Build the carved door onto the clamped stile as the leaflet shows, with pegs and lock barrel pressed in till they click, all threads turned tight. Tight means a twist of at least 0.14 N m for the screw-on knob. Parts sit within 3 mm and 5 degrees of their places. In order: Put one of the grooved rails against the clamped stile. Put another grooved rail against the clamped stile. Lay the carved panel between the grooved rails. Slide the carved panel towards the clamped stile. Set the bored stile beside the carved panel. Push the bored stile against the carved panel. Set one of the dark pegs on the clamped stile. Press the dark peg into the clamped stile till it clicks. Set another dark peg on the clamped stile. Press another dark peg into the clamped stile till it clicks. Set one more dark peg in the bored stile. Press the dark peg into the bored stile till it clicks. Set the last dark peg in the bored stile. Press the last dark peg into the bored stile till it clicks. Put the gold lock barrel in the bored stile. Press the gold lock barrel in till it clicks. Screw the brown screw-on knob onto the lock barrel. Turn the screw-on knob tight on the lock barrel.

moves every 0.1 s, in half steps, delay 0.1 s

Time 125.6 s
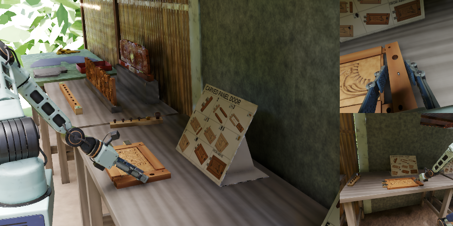C515 R464662652573563527534500406052e365548612

R500498500
R500494500
R503486501500498500500
R505476502500496500500e506480490
R506468499500492500500e514466484
R505460493500488500500e525452479
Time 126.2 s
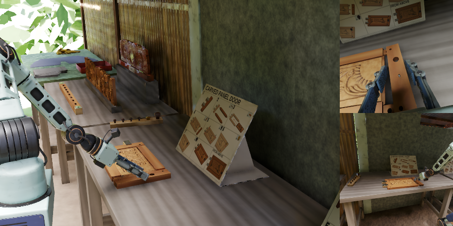C515 R464658652572563529537500407052e366543609

R510462475500484500460e548438476
R511474459500476500460e573436475
R508496454500472500460e576456487
R505524455498472501460e563492511
R502542468498478501467e548520530
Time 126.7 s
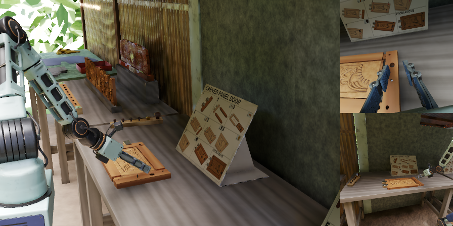C515 R466654642564563544556500417019e382532606

R499546480498486501500
R498536492
R499524498500498500500
R501512502
hold
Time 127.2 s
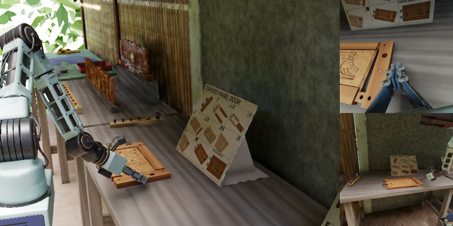C515 R466662640561563548562500421000e386539612

hold
hold
R499500503
R495500509
R495500516
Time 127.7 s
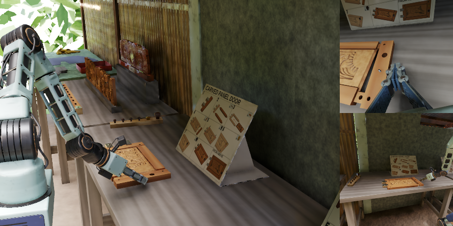C515 R466662641561563548562500421000e386539612

R493500521
R492500524
R491500522
R491500522
R492500524
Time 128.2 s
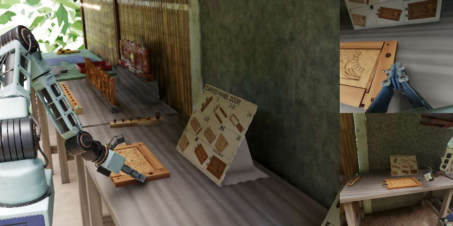C515 R464662646561563548561500421000e382539611

R492502520
R495502513
R495500513
hold
hold
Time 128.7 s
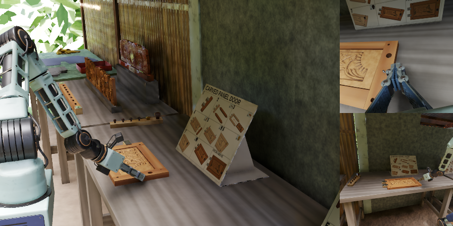C515 R463662648562563547561499421000e380540611

R497498508
R499494503
R499482503
R500470504
R496468524503496501500
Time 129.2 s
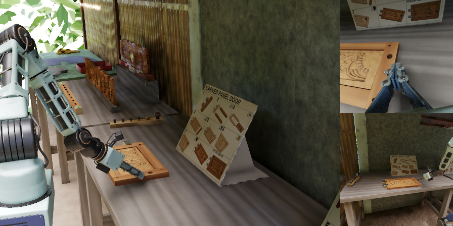C515 R463659649561563548562500421000e381536609

R492474546500496500526e474492488
R484482577500496500500e459512498
R479490593501494497500
R481494601503494496500e460538513
R479494602504494498500e462540514
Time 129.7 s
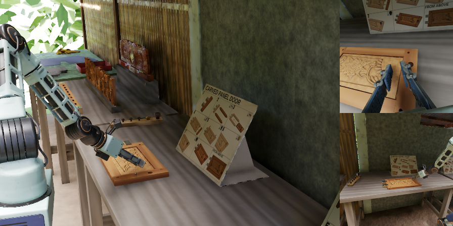C515 R460654669560562551565500424026e372540609

R477492598502494499500e473536513
R481492588502494499500e484530512
R484496568502494499500e492524511
R491496545e495516509
R494498521502498499500e500508504
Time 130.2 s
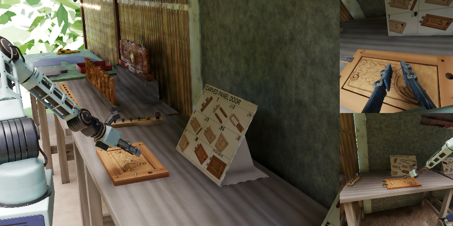C515 R456653690558561554569500427026e368548613

R498500505
hold
hold
R500500500
B500502500
B499505500
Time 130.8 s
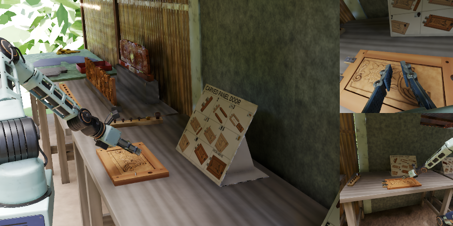C515 R456653691558561555569500428026e368548613

B499509500
B498512500
B498515500
B497519500
B497522500
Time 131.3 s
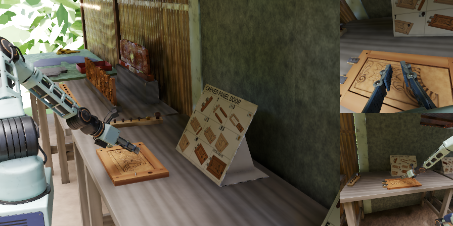C515 R453652698558561555569500428026e366548620

B497524500
B496527500
B496530500
B495532500
B495534500
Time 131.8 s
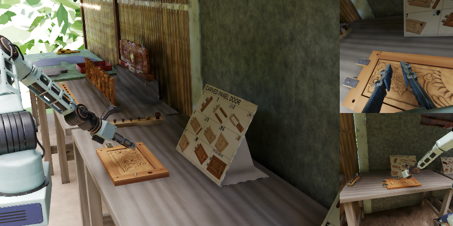C515 R449653711558561555569500428026e361548634

B495535500
B495536500
B495538500
B495539500
B495539500
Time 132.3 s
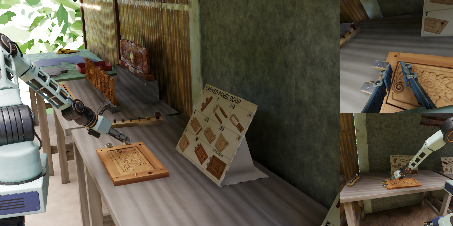C515 R442653730558561555569500428026e354548654

B494538500
B494538500
B495538500
B495537501
B495536501
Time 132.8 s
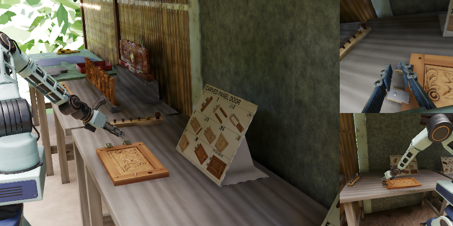C515 R435653752558561555569500428026e347548673

B495534500
B495533500
B496531500
B496528500
B497525500
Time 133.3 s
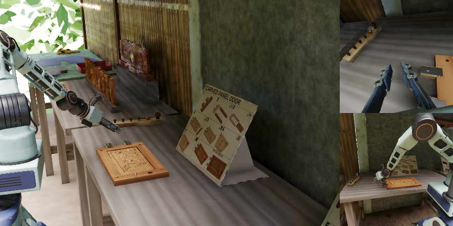C515 R429653768558561555569500428026e341548690

B497522500
B497519500
B497516500
B498512500
B499509500
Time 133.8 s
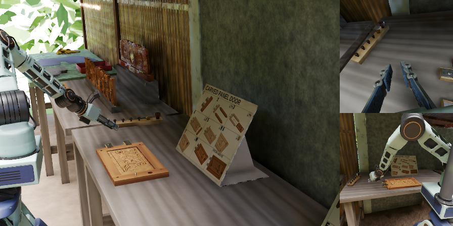C515 R426653777558561555569500428026e338548699

B500506500
hold
hold
hold
R496500511
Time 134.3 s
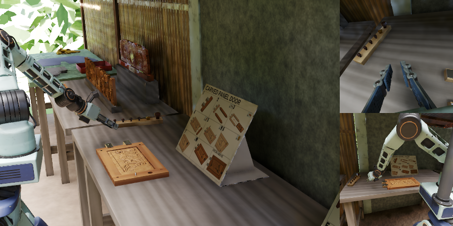C515 R425653779558561555569500428026e338548701

R494498525500498500500
R492496546
R489494563502496499500
R482494580502494499500
R482492589502494499500
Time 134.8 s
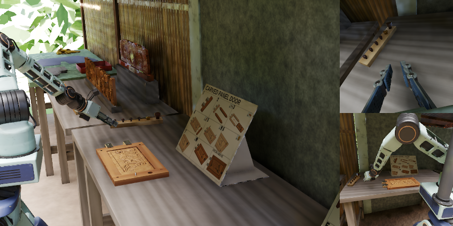C515 R423652790556560556571500429026e337554704

R481492594504494498500
R481494594504492498500
R483496584
R487498573502494499500
R488500553
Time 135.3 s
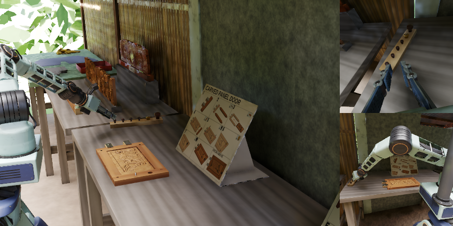C515 R419650815554559560574500433026e339567709

R495498531502496499500
R496498515
hold
hold
hold
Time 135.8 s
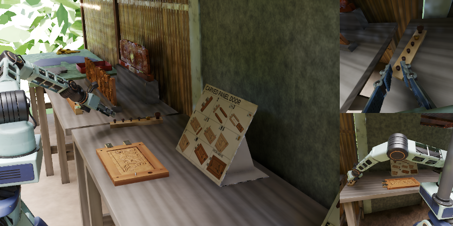C515 R418650821553558561576500435026e341570710

R507506505
R513514514
R518522518
R515522517
R510520511
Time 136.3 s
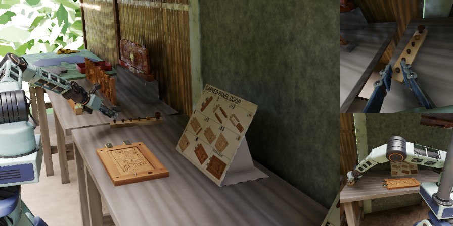C515 R421653824553558561576500434026e345575713

R503512505
R501506502
hold
hold
R500500500500500500481
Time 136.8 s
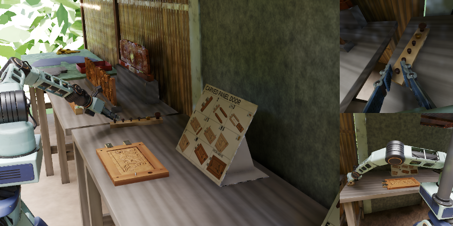C515 R422656825553558562576500435026e345577713

hold
hold
hold
hold
hold
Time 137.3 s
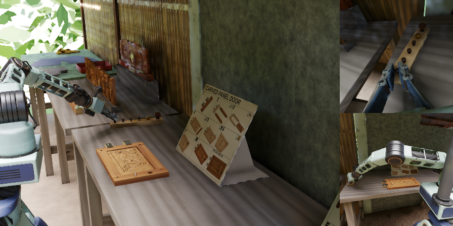C515 R422656825553558562576500435012e345577713

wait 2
R500496500
R500490500
R499482498
R501476497
R506474486
R514478469
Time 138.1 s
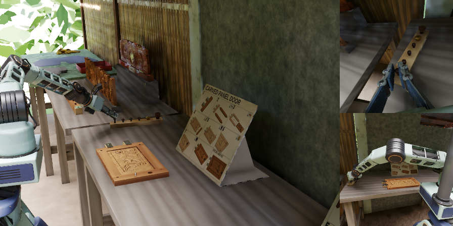C515 R422651824553558562576500435012e345572712

R523484446
R532492429
R538500414
R542502408
R543504405
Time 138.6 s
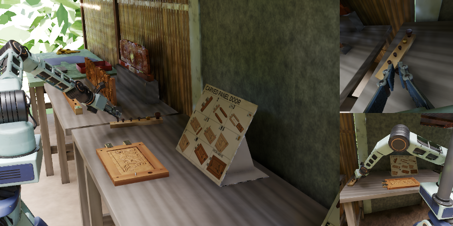C515 R429649806553558562576500435012e348555707

R543504405
R543504405500500500500
R543504405
R544504407
R543504405
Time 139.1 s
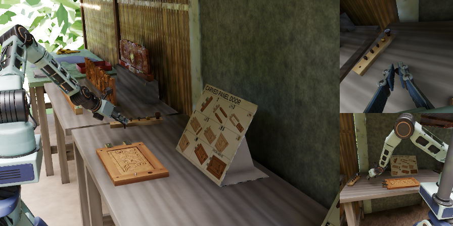C515 R440650780553558562576501435012e357543702

R543504405
R544504405e548474485
R544504405e551476486
R542502408e549482487
R538502414e546486489
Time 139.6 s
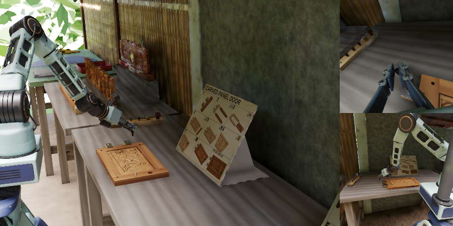C515 R451651754553558562576501435012e369536698

R534502425
R525500447
R516500465
R507500483499500498500
R503500496
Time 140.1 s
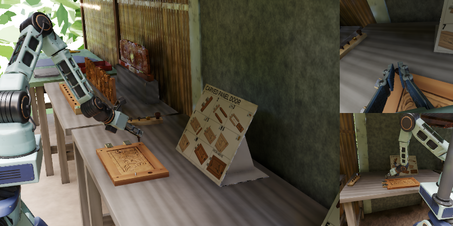C515 R457651738553558562576500435012e376535696

hold
hold
R500504500
R500508500
R502510499
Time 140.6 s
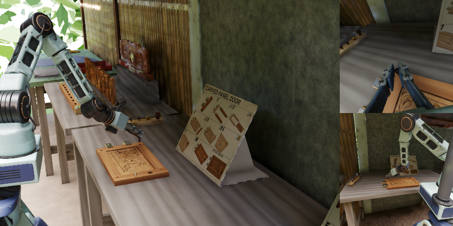C515 R457652738553558562576500435012e376536697

R501512497
R501512497
R500512500
R500510500
R500508500
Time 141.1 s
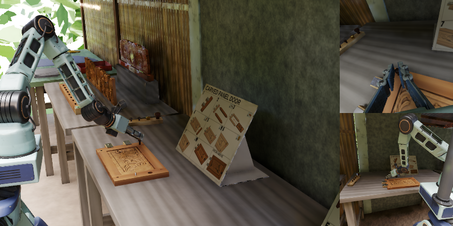C515 R457655738553558562576500435012e377538699

R500504500
hold
hold
R500512500
R500518500498500501510
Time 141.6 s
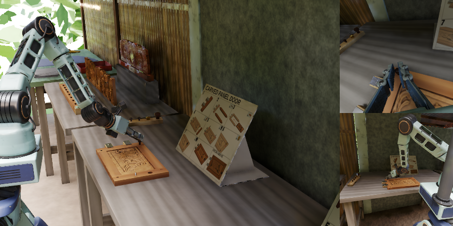C515 R457656738553557562576500435012e377539700

R500516500498500501508
hold
hold
hold
R500494500
R497488499
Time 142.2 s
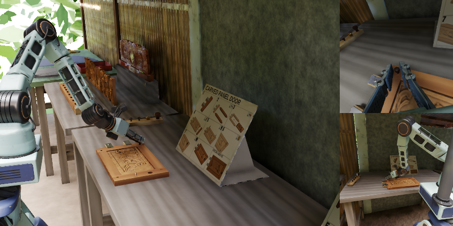C515 R457658738553558562576500435020e377540701

R497484499
R499486498
R500492500
hold
hold
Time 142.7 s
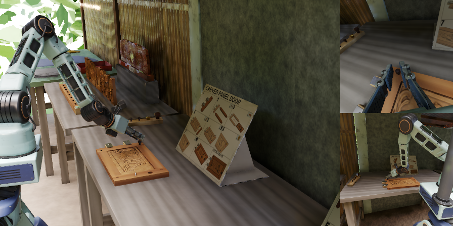C515 R457654737553558562576500435020e376538699

R500500500500500500479
hold
hold
hold
hold
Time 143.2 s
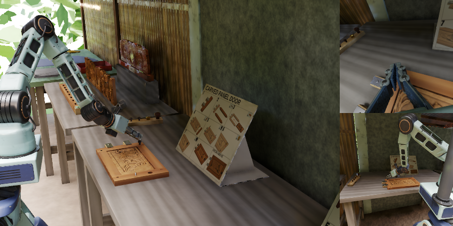C515 R457654737553558562576500435000e376538699

hold
hold
R500506500
R500514500
R500520500
R500526500
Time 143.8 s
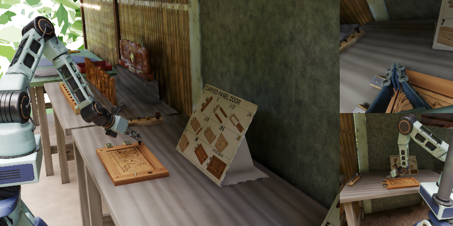C515 R457656737553557562576500435000e377539700

R500528500
R500530500
R501524502
hold
hold
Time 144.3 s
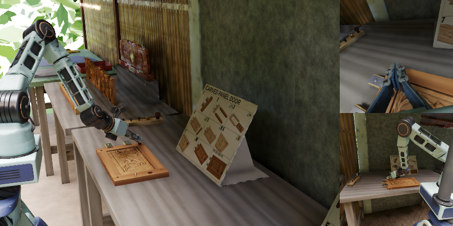C515 R457657737554556563576500435000e377542702

R501516502
R501508502
R499494507
R495482518498498501520
R489474537500496500500
R480478554498494501500
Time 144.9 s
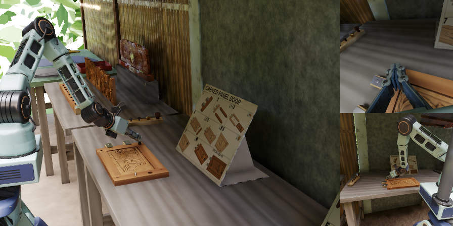C515 R456654741552558563577500436006e375538699

R471486577499494503500
R465494588499492503500
R464496594498492501500
R464498595498492501500
R463498596498490501500
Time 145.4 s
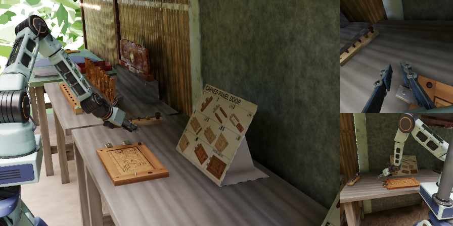C515 R448652766547560565581500442026e369538700

R466496595498490501500
R464494595499490503500
R463496596499492503500e507514510
R464496594498492501500
R464496595498490501500
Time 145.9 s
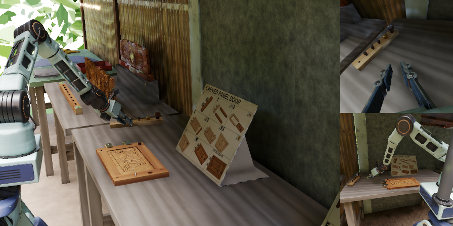C515 R440651789541561568585500448026e369543703

R464498595498490501500
R466498595499490503500
R466498586499490503500
R475498572500492500500
R480498554500494500500
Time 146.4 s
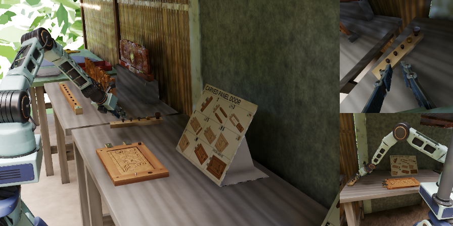C515 R431650814534563569590500456026e374551707

R485500534
R495498516
hold
hold
hold
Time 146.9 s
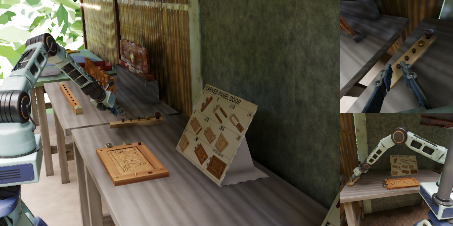C515 R429650821533563570590500457026e375554708

R504504505
R508510512
R513516518
R515518522
R513520518
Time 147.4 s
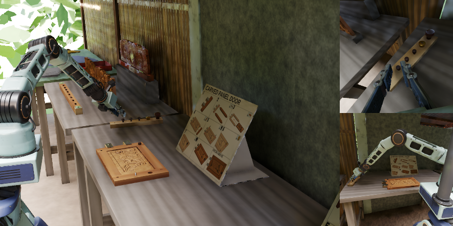C515 R431652824533564570590500457026e379558710

R506518513
R504512507
R502508504
R501504502
hold
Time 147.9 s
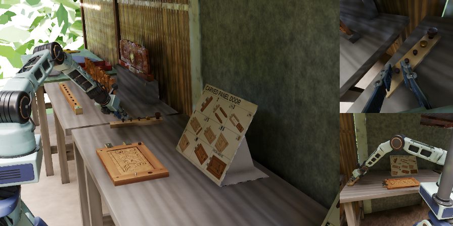C515 R433656826533563570590500457026e380562711

hold
R500500500500500500480
hold
hold
hold
hold
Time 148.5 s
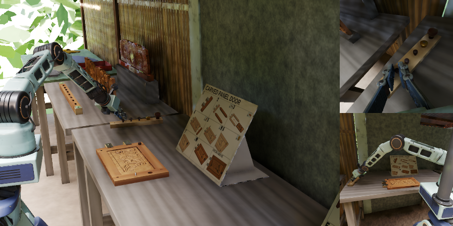C515 R433656826533563570590500457013e380563711

hold
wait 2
R500496500
R499490498
R499480498
R500474496
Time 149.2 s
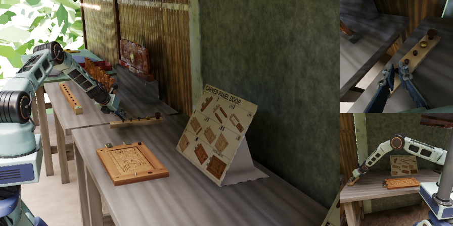C515 R433654826533563570590500457012e380561710

R498474479500496500500
R497478457500490500500
R494486429500484500500
R492494410498478501500e543426452
R491498395499476503500e556428446
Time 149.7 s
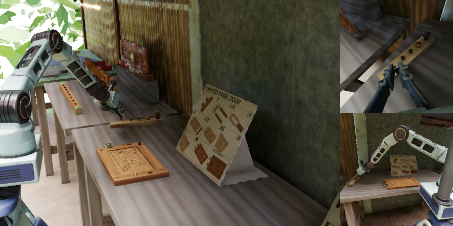C515 R432649812526563573594499467012e384546703

R488498394499474503500e555436444
R486500391498474501500e552446443
R486500389498474501500
R487500388501474502500
R488502390501472502500
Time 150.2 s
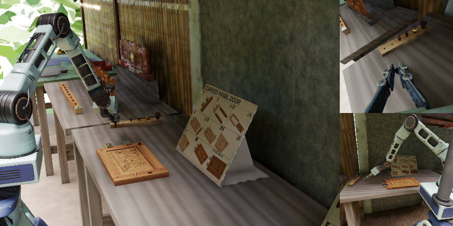C515 R428648782509563577599500489012e395531688

R490502389498472501500
R491500391498474501500
R490500389498474501500
R488502390501474502500
R490504389501474502500
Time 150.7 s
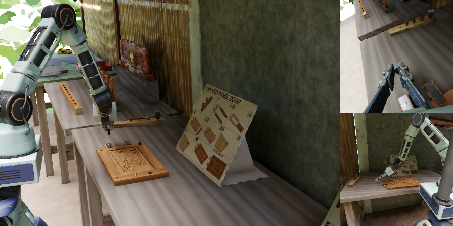C515 R424649752491563577599500512012e403524675

R492504393499474503500
R490508398498474501500
R493512408498478501500
R495512431500484500500
R499510456500488500500
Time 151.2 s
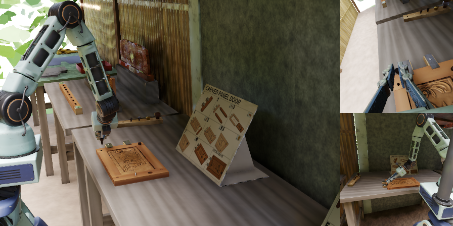C515 R420650727476563574595500531012e410523667

R499506480
hold
hold
R500500500
hold
R499504498
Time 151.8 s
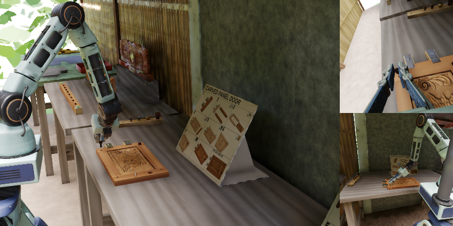C515 R420651724473563573594500534012e411524667

R499510498
R501512497
R501512497
R499512498
R500512500
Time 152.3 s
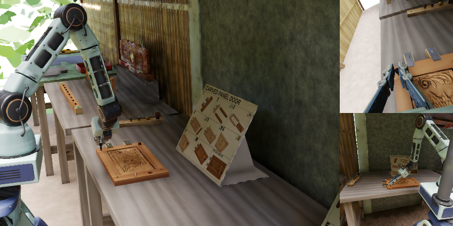C515 R420654724473563573594500534012e413526668

R500512500
R502512499
hold
hold
hold
